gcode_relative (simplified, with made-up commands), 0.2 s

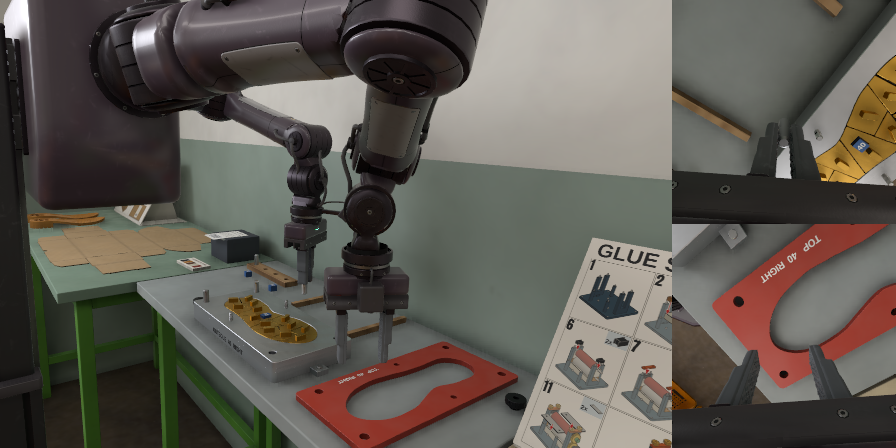R 309 -303 93, 0 0 -100, 86 -51 0, 48. L 442 35 94, 0 0 -100, -87 -49 0, 11. Base. Camera -118 -775 399, 61 77 -19, 79 -61 3

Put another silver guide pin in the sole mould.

T2 G91 G1 X-14.0 Y-47.1 Z-1.3 A0.0 B0.0 C0.0 S0.0
